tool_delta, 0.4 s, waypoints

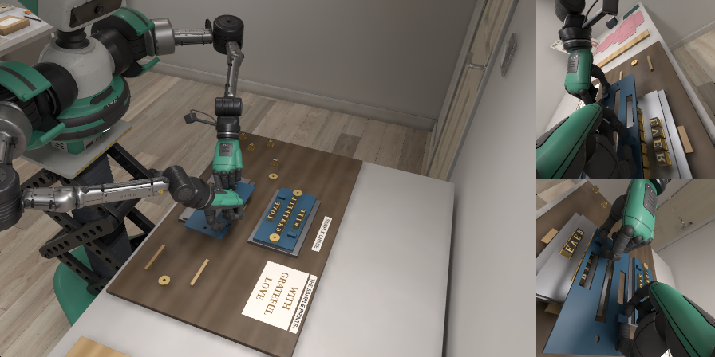R -76 768 747, 18 98 -12, 65 -2 76, 2, tips 18 35 106, 19 59 108, 6 45 63, -10 43 56, -22 41 51. L -101 769 891, 1 100 -4, 1 4 100, 3, tips 17 -34 106, 18 -59 109, 6 -45 63, -10 -43 56, -22 -42 51. Base. Camera 832, 2 63 77, 100 -3 0

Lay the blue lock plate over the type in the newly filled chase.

R553534496500500500498t501507497i501491495m500500500r500500500l500500500 L517561503499501500497t502494497i502507496m500501501r500500500l500500500 B500500500
